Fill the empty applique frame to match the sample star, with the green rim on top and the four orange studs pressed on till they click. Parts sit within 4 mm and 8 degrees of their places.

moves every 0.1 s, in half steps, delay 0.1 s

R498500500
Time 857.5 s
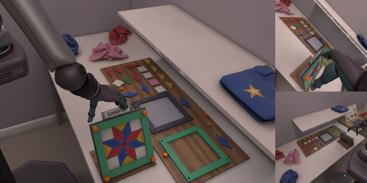C539 R483642399500600500575500567096t515488623i521606624m504606625r487607622l472604602e422515392

Rm500498500
Ri498500500m500481499r500489501l500498501
Ri496500500m500456485r500458494l502476507
Ri495500500m502444462r502436467l506446496
R498498502m502458456r503448447l507439468
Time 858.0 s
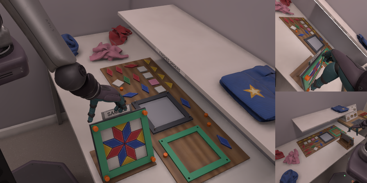C539 R483642399500600500575500567081t515488623i517606624m504562610r488563614l474578609e422515392

Ri498500500m502482468r502476456l504462454
Rl502488463
Rm500499494l500500483
Rm500500496r500501495
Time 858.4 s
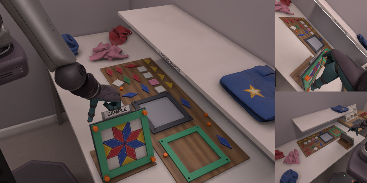C539 R483642399500600500575500567072t515488623i516605624m506544578r490539571l478539563e422515392

Rr500501496
R502500500m500500498
R506500501498502498500
R510500500495502497500e508498511
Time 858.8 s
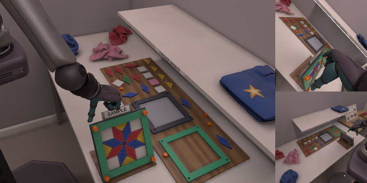C539 R484642399500600500575500567072t515488623i516605624m506544575r490540567l478539560e422515392

R516500501493504495500e513496518
R520502501491504493500e518496523
R527502502489506492500e521496527
R530502499487508492500e521496531
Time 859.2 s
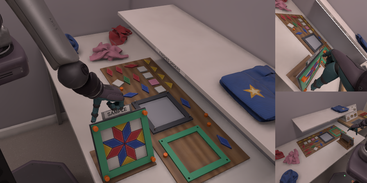C539 R487643399503600496576500565072t515488623i516605624m506544574r490540567l478539560e424515394

R532502499484508490500e524496537
R534500496480510491500e525496542
R534500494478510491500e526494546
R533498491475512494500e525494553
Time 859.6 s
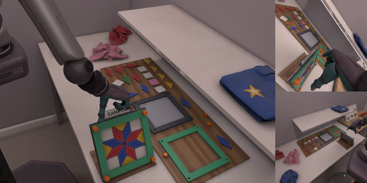C539 R493643398507599486579503561072t515488623i516605624m506544574r490540567l478539560e428515400

R531496491473512494500e524494557
R529492489471514495500e523494563
R524490488471514497500e521492567
R518488489469516499500e518492570
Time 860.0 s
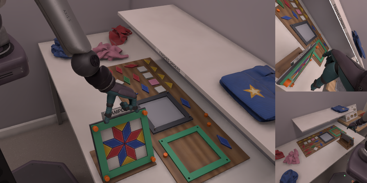C539 R499642396509595470584509554072t515488623i516605624m506544574r490540567l478539560e433514410

R513486492470516501500
R505482495470516503500
R500478500471516507500e503492581
R493474505473516508500e497492580
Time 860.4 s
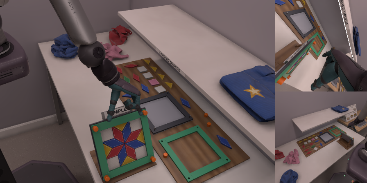C539 R501639393503587451589520542072t515488623i516605624m506544574r490540567l478539560e436512426

R488474514477516510500e493492578
R481474521482514511500
R477474532486512512500
R475474543490512514500e478494579
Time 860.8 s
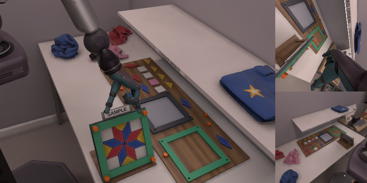C539 R498635396493581442590530531072t515488623i516605624m506544574r490540567l478539560e434511439

R472476551496510515500e474494575
R472478563502508514500e472494574
R473480571506506513500e466494566
R474480579510504511500e463494561
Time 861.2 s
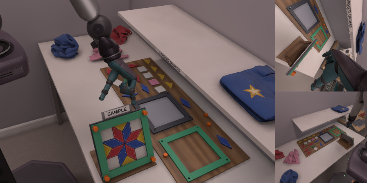C539 R493631406484580442589538527072t515488623i516605624m506544574r490540567l478539560e429509451

R477482585516500510500e460496555
R478482589519498507500e460494551
R481482592521496507500e461496545
R485480594523494504500e460494541
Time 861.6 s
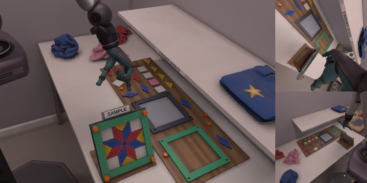C539 R490629420480583448587539530072t515488623i516605624m506544574r490540567l478539560e424509458

R487480593525492502500e461496535
R490478589524490500500e462496530
R492478584524490498500e465496524
R495478578522490498500e467496522
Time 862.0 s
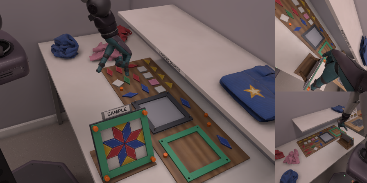C539 R488625438482590460584535541072t515488623i516605624m506544574r490540567l478539560e415508466

R496480572522490496500e472498517
R496482563520490497500e474498514
R497482553517492495500e478498512
R497484543514494498500e483498509
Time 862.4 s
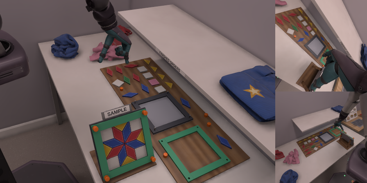C539 R488622450486594470582528549072t515488623i516605624m506544574r490540567l478539560e410507468

R497488533510494498500e487498506
R497492521508496499500e492500503
hold
hold
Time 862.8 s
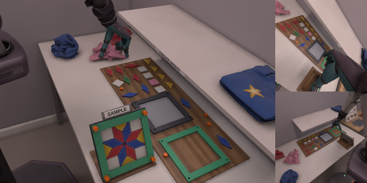C539 R488620455488596474581524553072t515488623i516605624m506544574r490540567l478539560e409507469

hold
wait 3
R497498496
hold
hold
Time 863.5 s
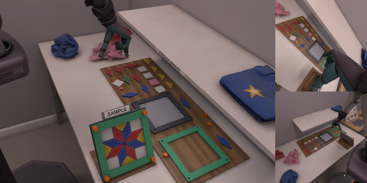C539 R487620455488596475581524553072t515488623i516605624m506544574r490540567l478539560e409507469

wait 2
R499504496
R499514496e500514500
R499526496e500528500
R498538498e498542500
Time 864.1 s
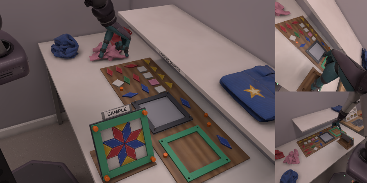C539 R488621455488596475581524553072t515488623i516605624m506544574r490540567l478539560e409507469

R498548498e500548500
R498558498e504552499
R500562498e506554499
R500560498e506556499
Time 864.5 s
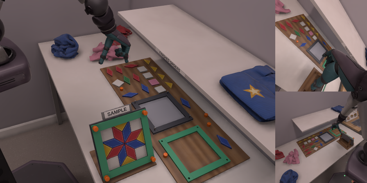C539 R487629455488596475581524553072t515488623i516605624m506544574r490540567l478539560e409515469

R500556498e502554500
R497554496e500554500
R497552496e500554500
R498554498e500554500
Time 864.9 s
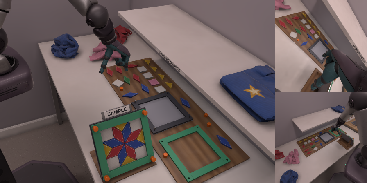C539 R488639455488596475581524553072t515488623i516605624m506544574r490540567l478539560e410525469

R500550498e498554500
R500552498e498554500
R500552498e500554500
R498552498e498552500
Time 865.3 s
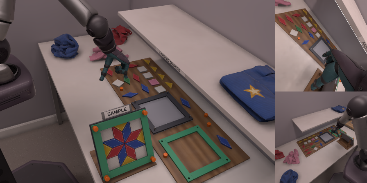C539 R488650455488596475581524553072t515488623i516605624m506544574r490540567l478539560e410536469

R498552498e500552500
R498550498e498552500
R500550498e498552500
R500554498e500554502
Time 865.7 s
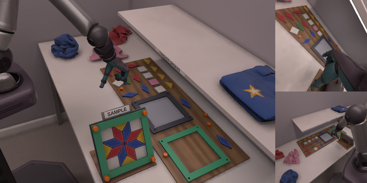C539 R487659455488596475581524553072t515488623i516605624m506544574r490540567l478539560e410545469

R500552498e500554502
R500554498e500554500
R500554498e500554500
R498554498e500554500
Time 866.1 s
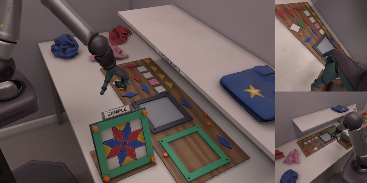C539 R487667455488596475581524553072t515488623i516605624m506544574r490540567l478539560e410552469

R498552498e500552500
R498548498e498550500
R500542498e494548499
R500532498e490544500
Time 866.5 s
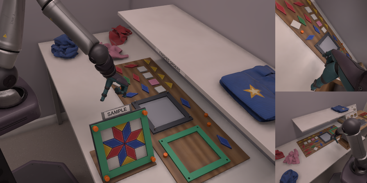C539 R487676455488596475581524553072t515488623i516605624m506544574r490540567l478539560e410561469

R500520498e492532499
hold
hold
hold
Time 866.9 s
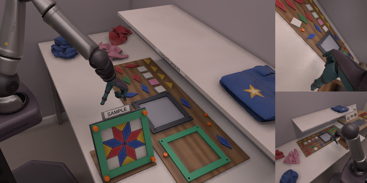C539 R487681455488596475581524553072t515488623i516605624m506544574r490540567l478539560e408567469

hold
R496504499
R490508500500502502500e500506512
R480516503499504506500e501514528
R469522507500508512500e498524547
R458528513500512514500e492534564
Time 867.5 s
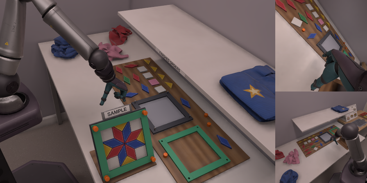C539 R486682455486596475582525552072t515488623i516605624m506544574r490540567l478539560e408568471

R450530514501514516500e485546580
R446526519500516514500e473558594
R445518523500518512500e458570604
R448506531499518506500e441580607
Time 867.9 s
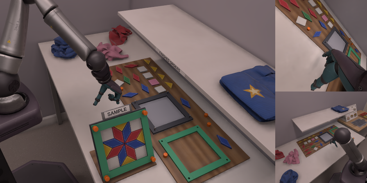C539 R478687458476594476583533546072t515488623i516605624m506544574r490540567l478539560e406575483

R452494538502518502500e422592608
R457480550505514495500e405600601
R461466561508510489500e391608589
R465454571511506482500e380610574
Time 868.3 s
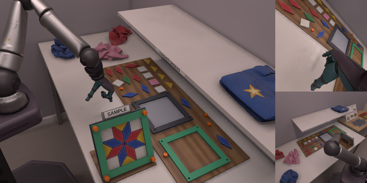C539 R469686464472594480586534537072t515488623i516605624m506544574r490540567l478539560e394590501

R464444579515500477500e376610557
R463438585516494475500e377606538
R460436588518488475500e382600521
R457440584519486479500e394590509
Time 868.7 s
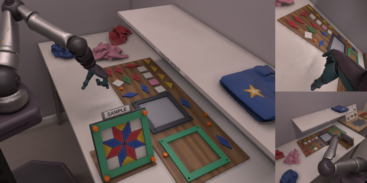C539 R463676480486598488590518539072t515488623i516605624m506544574r490540567l478539560e367613513

R456446576519484481500e411578498
R459454561516486485500e428560494
R467466546512488488500e448548492
R478478528e468528493
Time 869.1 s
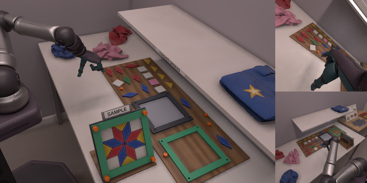C539 R457668492497600496588504547072t515488623i516605624m506544574r490540567l478539560e356623513

R490490512506496497500e486516498
Re496502499
hold
hold
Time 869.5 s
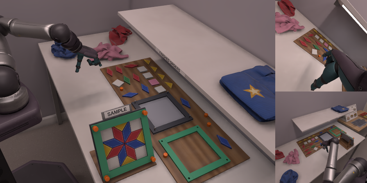C539 R454665497500600500586500550072t515488623i516605624m506544574r490540567l478539560e352626512

hold
hold
R501500496
hold
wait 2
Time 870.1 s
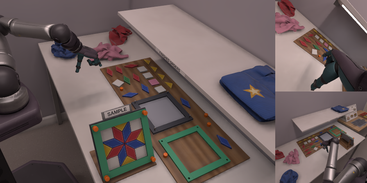C539 R454666496500600500587500550072t515488623i516605624m506544574r490540567l478539560e352626512

B501500499
B509497491
B523492476
B538486461
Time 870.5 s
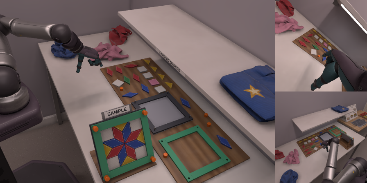C539 R459665495501600500588499548072t515488623i516605624m506544574r490540567l478539560e359626514

B548482450
B553480445
B553480445
B547482451
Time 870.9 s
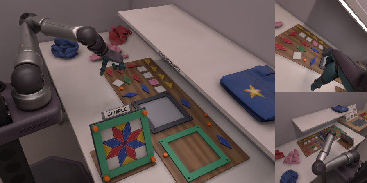C539 R492666489500600500594500533072t515488623i516605624m506544574r490540567l478539560e395626524

B537486461
B524491474
hold
hold
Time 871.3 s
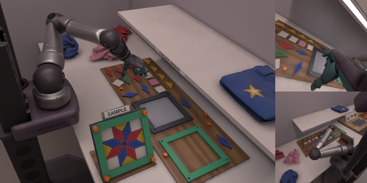C539 R509666483500600500597500525072t515488623i516605624m506544574r490540567l478539560e413626526

hold
hold
hold
hold
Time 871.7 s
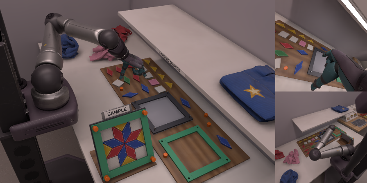C539 R508666483500600500597500526072t515488623i516605624m506544574r490540567l478539560e413626526

hold
hold
R498502500500498500500t500506502i500494502
R497510505500496500500t500512501i500489501
R490526516500490500500i500488501
